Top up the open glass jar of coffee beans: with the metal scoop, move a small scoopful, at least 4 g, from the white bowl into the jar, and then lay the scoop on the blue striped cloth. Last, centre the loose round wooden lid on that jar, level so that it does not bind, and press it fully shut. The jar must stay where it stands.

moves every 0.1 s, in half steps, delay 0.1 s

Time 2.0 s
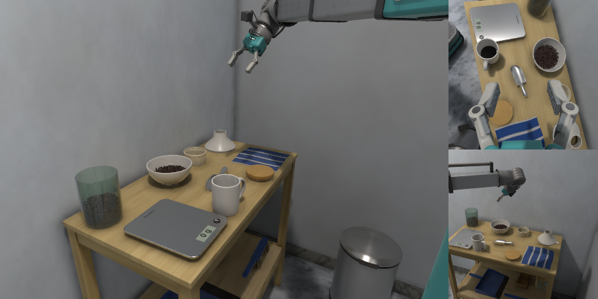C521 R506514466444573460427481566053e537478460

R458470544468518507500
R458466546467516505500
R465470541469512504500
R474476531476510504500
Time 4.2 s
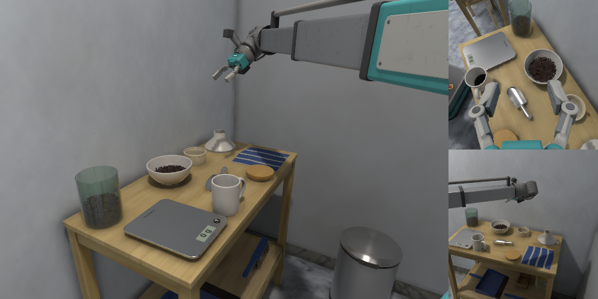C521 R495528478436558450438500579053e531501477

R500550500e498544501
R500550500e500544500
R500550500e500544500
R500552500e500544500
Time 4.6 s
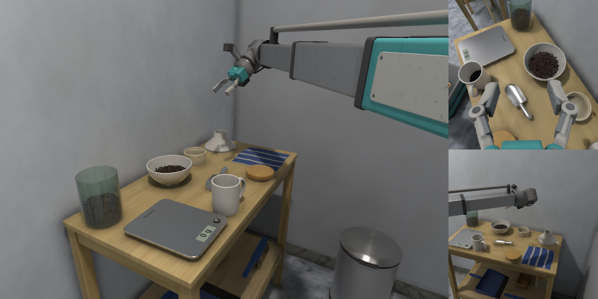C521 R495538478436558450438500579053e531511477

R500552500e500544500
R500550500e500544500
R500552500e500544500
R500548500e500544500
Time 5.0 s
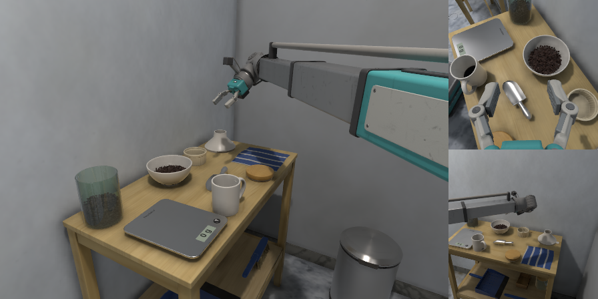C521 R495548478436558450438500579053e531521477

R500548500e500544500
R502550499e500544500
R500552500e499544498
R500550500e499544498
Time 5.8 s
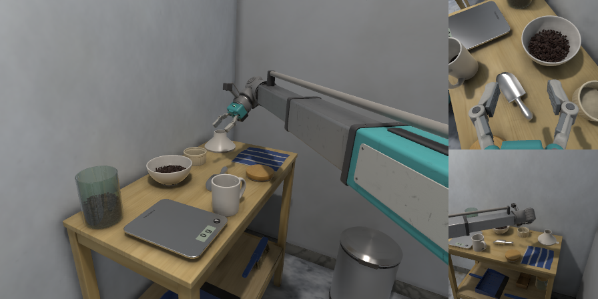C521 R495568478436557450438500579053e531541477

R500550500e500544500
R500550500e500544500
R500552500e500544500
R500550500e500544500
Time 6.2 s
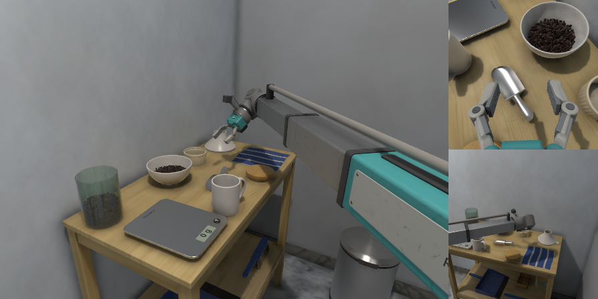C521 R495578478436558450438500579053e531551477

R502550499e500544500
R502550499e500544500
R500548500e500544500
R500542500e501544502
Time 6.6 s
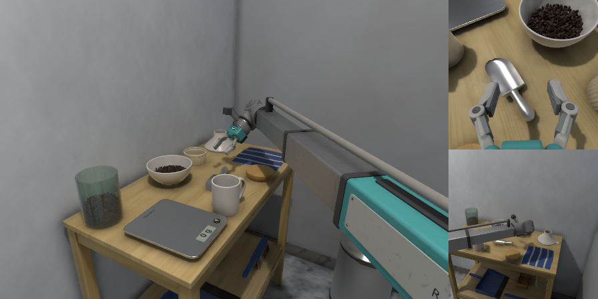C521 R495588478436558450438500579053e531561477

R500536500e503542503
R500528500e501532502
R500518500e500520500
R500508500e500510500
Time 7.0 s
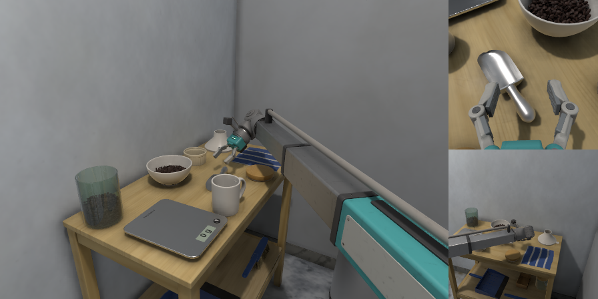C521 R495595478435556449438500579053e531568478

R500502500e500504500
hold
hold
R502506499504496498497
R502514499508492494493
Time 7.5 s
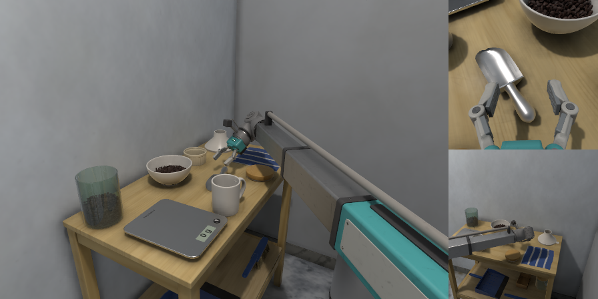C521 R495596478435556449438500579053e531568478

R502522499514488492500
R504526498520484490500
R503526497520480490500
R500524496518478490496
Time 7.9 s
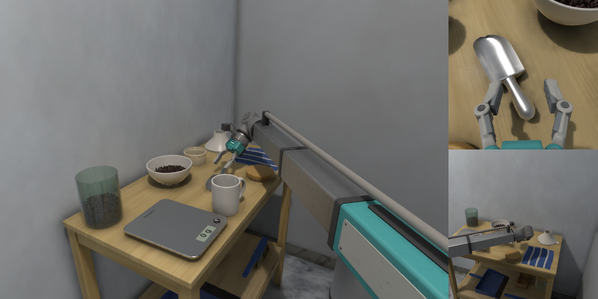C521 R496601478444566450430495572046e527568477

R500522494518476492500
R499520492517476493486
R499518492516478496500
R499514492514480496500
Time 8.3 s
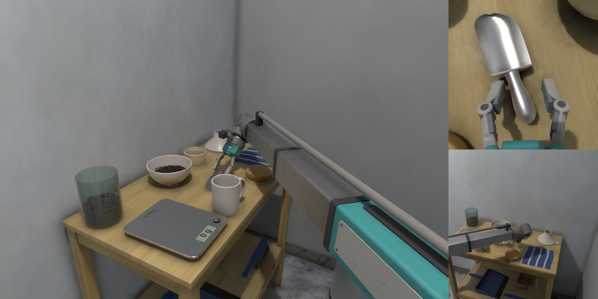C521 R495605476457575450419491557036e521569475

R497508488509486496500
R495504487504492498500
R495502489502496499500
R497500493
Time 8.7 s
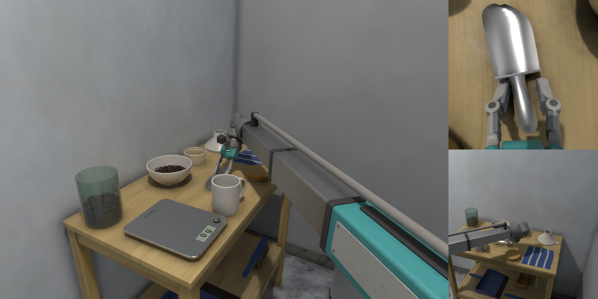C521 R495607474463579451414490549029e519569473

hold
hold
R500500500500500500471
hold
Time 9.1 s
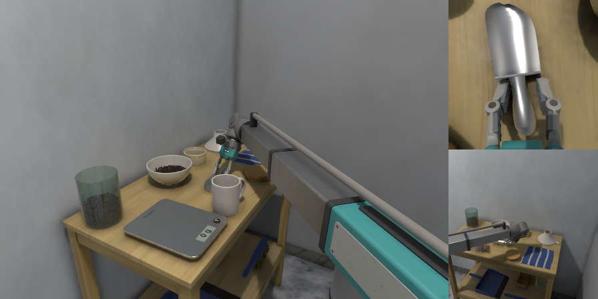C521 R494607473463579451413490549029e518568472

hold
hold
hold
hold
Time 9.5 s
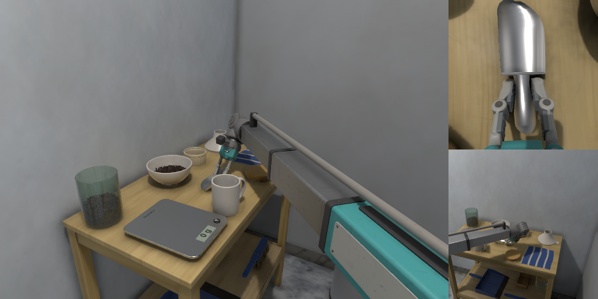C521 R494607473463579451413490549018e518568472

hold
hold
R500496500
R500486500e501488502
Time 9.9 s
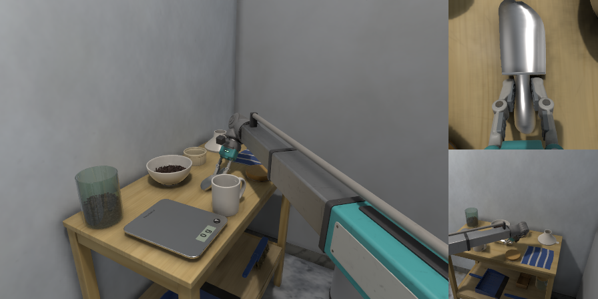C521 R494607473463579451413490549017e518568472

R500472500e501474502
R502460499e501462502
R502448499e503458503
R500438500e505456507
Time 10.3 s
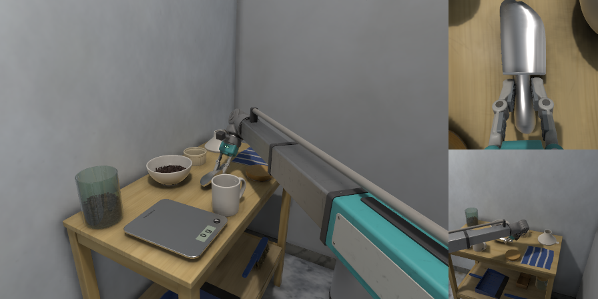C521 R494601473463579451413490549017e519561472

R500440500500500500500e502456506
R500446500e501456502
R499446498e500456500
R499446498e500456500
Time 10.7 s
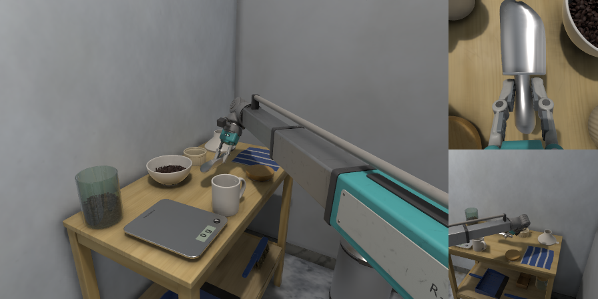C521 R494590473462578450413489549017e519551473

R500446500e501456502
R500446500e501456502
R500446500e501456502
R500446500e500456500
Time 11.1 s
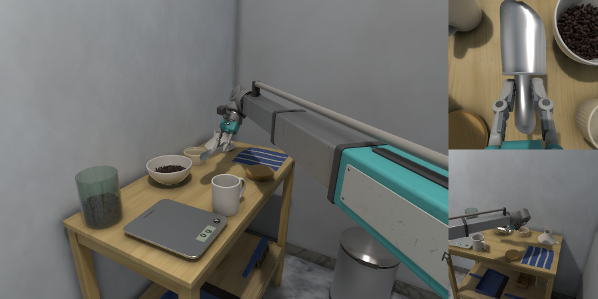C521 R494580473462578450413489549017e519541473

R500452500e499456498
R500464500e496462495
R500480500e498480496
hold
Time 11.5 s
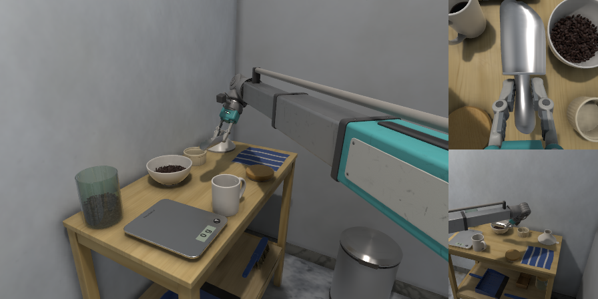C521 R494572473463579451413490549017e518533472

hold
hold
hold
R481500497503500503500
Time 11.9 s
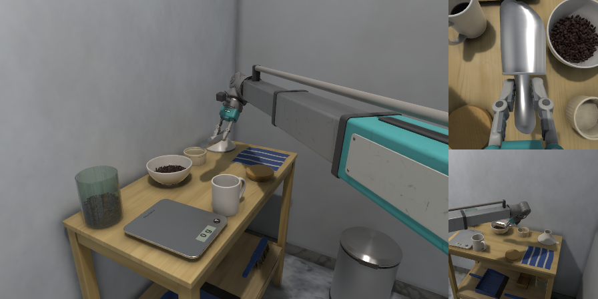C521 R494572473463579451413490549017e518533472

R459500496505502507500
R433500496508504510500
R416500496509504511500
R406498494510504513500
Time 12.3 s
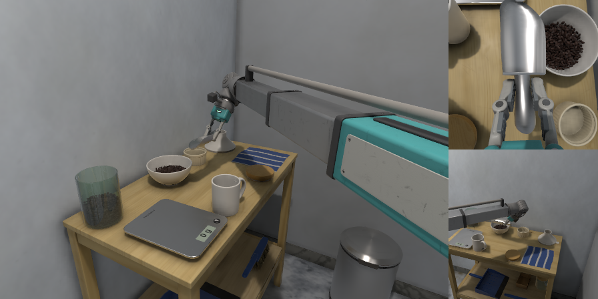C521 R484572473458579455415483549017e513533470

R406494494509506516500
R409494495509506516500
R412494496508504514500
R427494496507504512500
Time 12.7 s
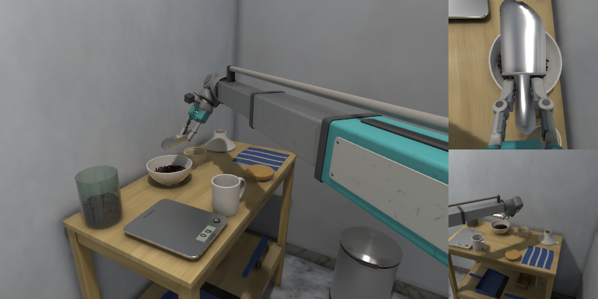C521 R461571472448577463419470551017e495533465

R449492498506504508500
R472494496
R491498499501500502500
hold
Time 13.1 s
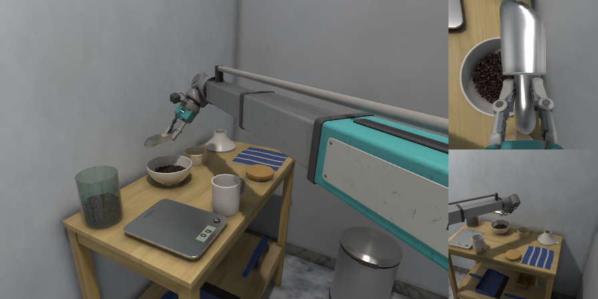C521 R454570471445576466421465551017e490533464

hold
R506506504506500498500
R511512511513500495500
R517520519523500493500
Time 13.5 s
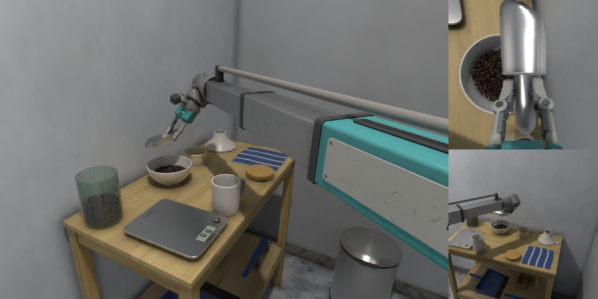C521 R455571472446579470421464549017e491533463

R520524522529500488500
R520522522532498484500
R517520521532498484500
R515518520532500482500
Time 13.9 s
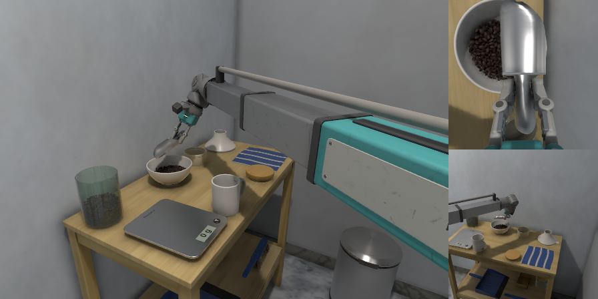C521 R459576477455589489416462540017e491533459

R513516516530500483500
R510512513529500481500
R509508511529500481500
R506504510529500481500
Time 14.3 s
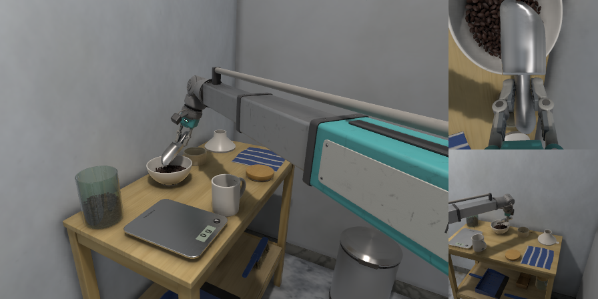C521 R461579481468594509411466532017e487533453

R505500507529500481500
R502498504531500481500
R502494499531500481500
R498490496529500481500
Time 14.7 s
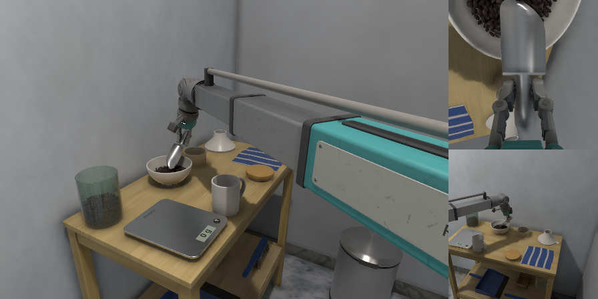C521 R462579482482593531407473525017e482533444

R496486495527502482500
R498486494524502485500
R498488494517500489500
R498494496508498494500
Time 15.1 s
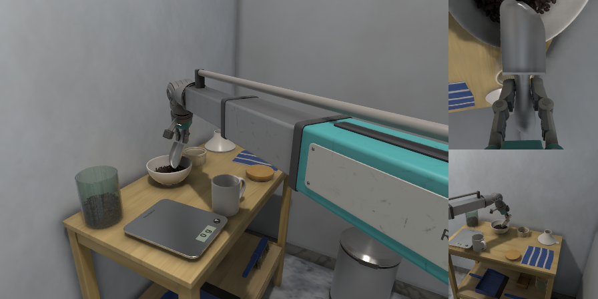C521 R461576481492588547404480521017e478533435

hold
hold
hold
hold
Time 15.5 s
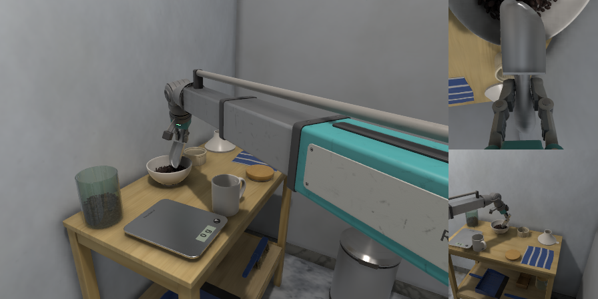C521 R461576480492588547404481520017e477533435

R500510500e499512498
R500526500e499528498
R500538500e499538498
R500534500e499536498
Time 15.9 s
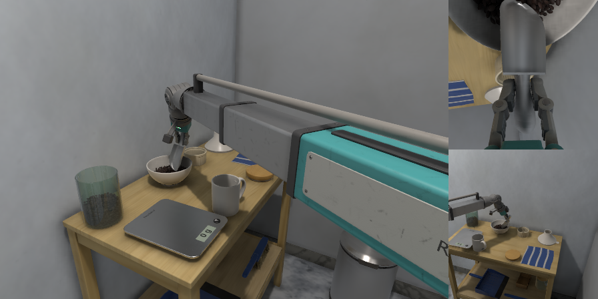C521 R461581481492588547404481520017e477538435

R500520500e499522498
hold
hold
hold
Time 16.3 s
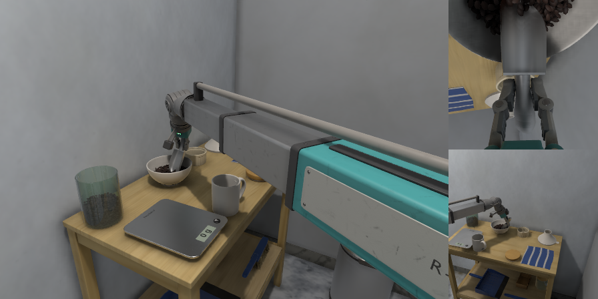C521 R461583481492588547404480520017e477540435

hold
hold
R498502496496502502500
R494504492493502505500
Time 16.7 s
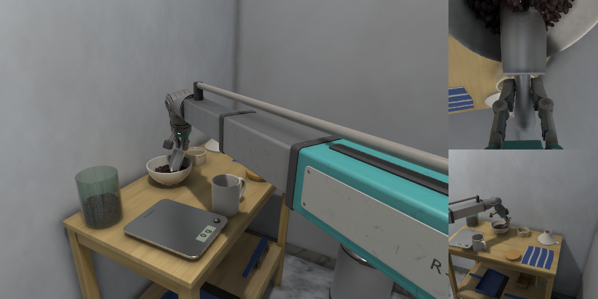C521 R461583480492588546404480521017e477540435

R492508486489500509500
R490510482483500511500
R489510485479500513500
R490508487479500513500
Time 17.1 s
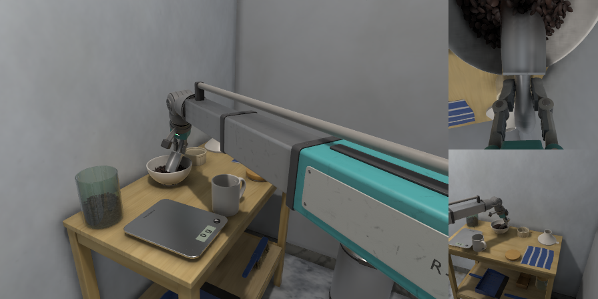C521 R459586477485592536406475524017e478541437

R494506490481500512500
R496504491481500512500
R498502496481500512500
R500502500481500512500
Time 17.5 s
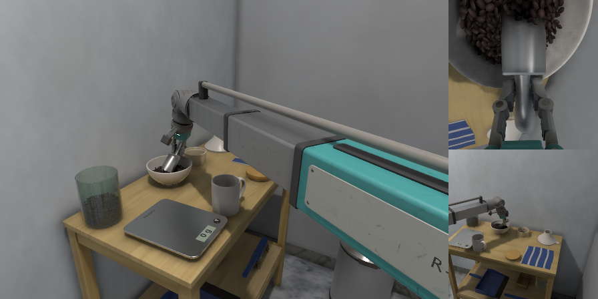C521 R458587476477594524409470528017e481541441

R501500502479500513500
R502498504479500513500
R502496506479500513500
R504494505478500514500
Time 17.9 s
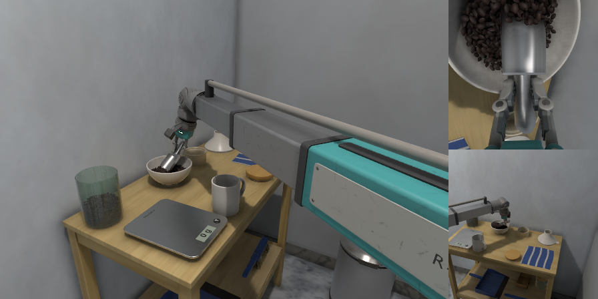C521 R458587476468594509412466533017e485541449

R505490507477500516500
R505486507473500518500
R505484507471500519500
R508480508471500519500
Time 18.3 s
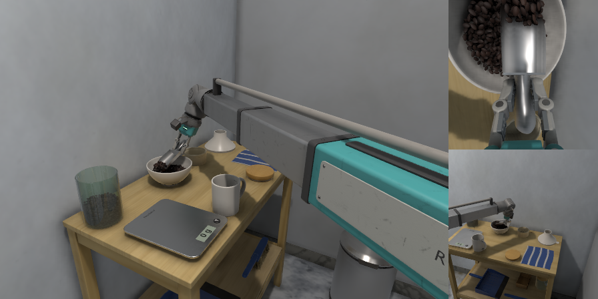C521 R459584478456589491416462540017e491541458

R506476508471500519500
R506474508473500518500
R506470508473500518500
R505466507471500519500
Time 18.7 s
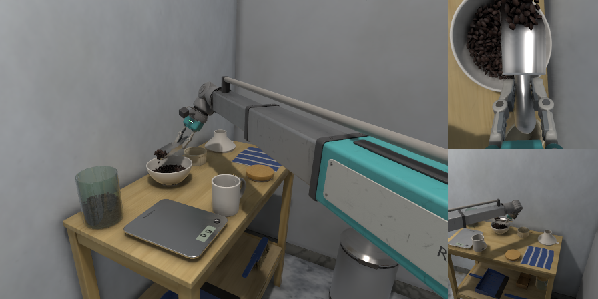C521 R461579480444579474422460548017e496540468

R503464507471500519500
R505464507471500519500
R503460503471498519500
R501458502472500521500
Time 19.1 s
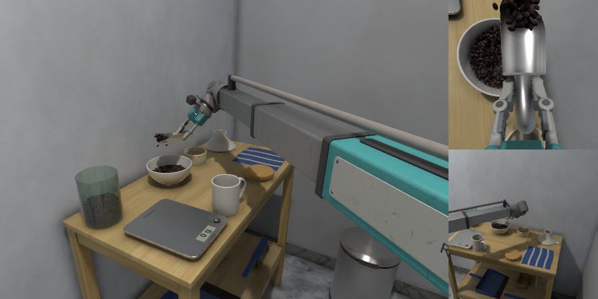C521 R461571481435563458427461556017e501540477

R500456500472500521500
R499456498473500518500
R499462498478500514500
R499470498485500511500
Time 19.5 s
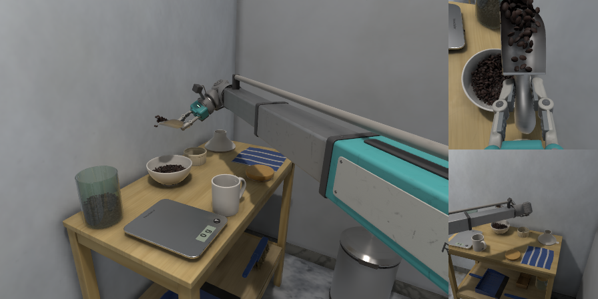C521 R461563481427545448432464564017e504541482

R499482498492500506500
hold
hold
hold
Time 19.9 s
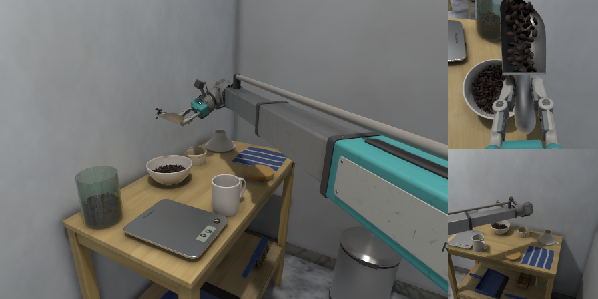C521 R461561481426541446433464565017e504541482

hold
hold
hold
hold
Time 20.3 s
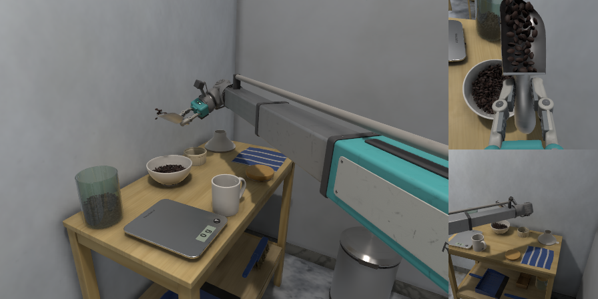C521 R461561481426541446433464565017e504541482

hold
hold
R500492500e500492500
R502480499e500480500
R502462499e500466500
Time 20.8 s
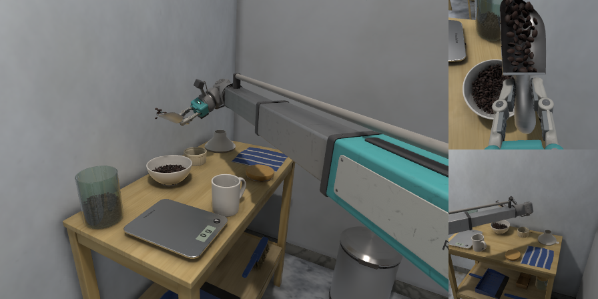C521 R461560481426541446433464565017e504540482

R500450500e501458502
R500440500e501454502
R499442498e501456502
R502444499e501456502
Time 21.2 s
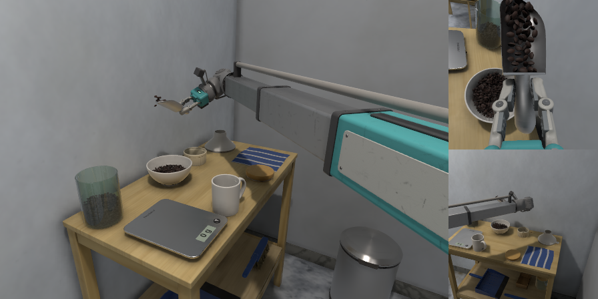C521 R461550481426540446433464565017e504531482

R500448500e501456502
R500452500e498456501
R499462498e497456499
R502478499e497474499
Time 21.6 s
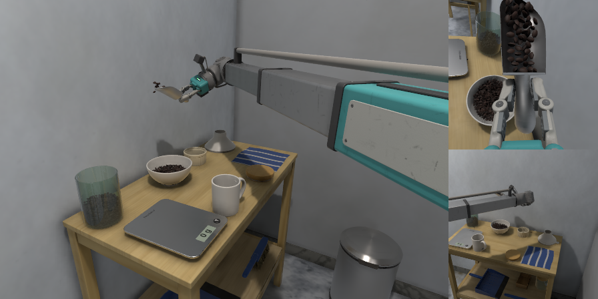C521 R461539481426541446433464565017e504519482

hold
hold
hold
R499498498
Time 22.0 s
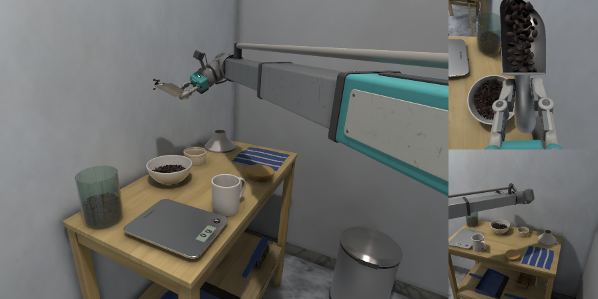C521 R461538481426541446433464565017e504518482

hold
R490500487500498500500
R479502470502496499500
R462508451506494498500
R451512436509492496500
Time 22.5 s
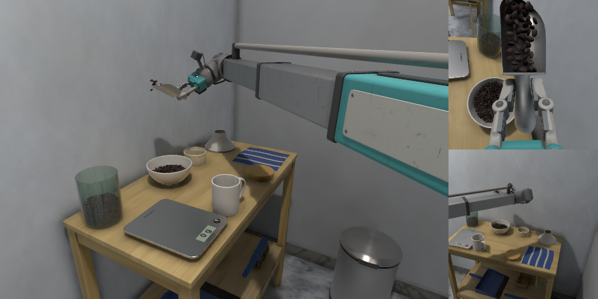C521 R458539476428542445431464563017e499518477

R448516428510492494500
R445520426512492493500
R446522429516490491500
R447526431518490490500
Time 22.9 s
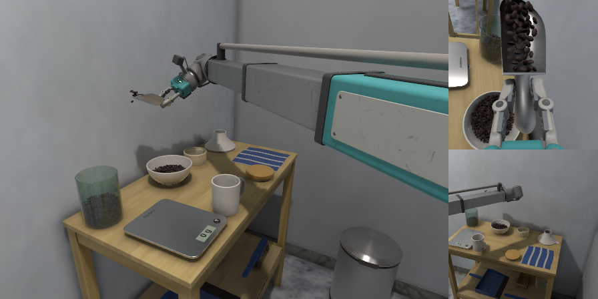C521 R446543461434551445426462555017e486518462

R449530430521492489500
R450534432526492489500
R453538435529492488500
R455540441532494484500
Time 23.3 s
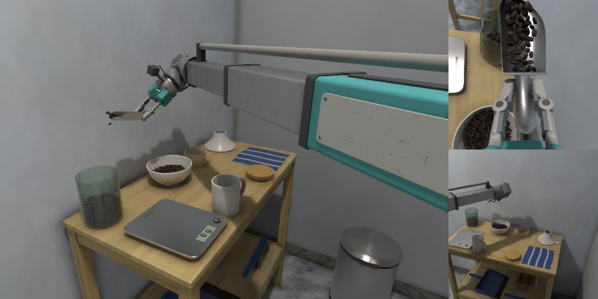C521 R435550446442565451419460543017e473518445

R462538446534494483500
R468534455533496486500
R476530464535498485500
R486528471535498485500
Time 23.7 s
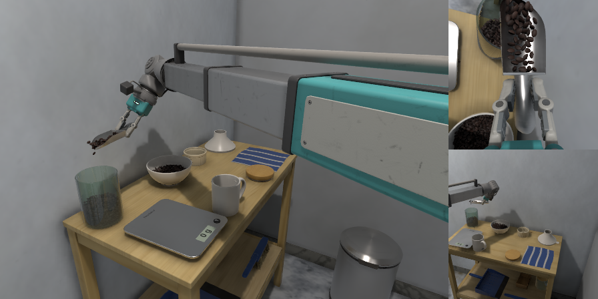C521 R427558435452582468413461530017e463518427

R491524478533498486500
R493520483536500487500
R493516483536502487500
R495510483533500486500
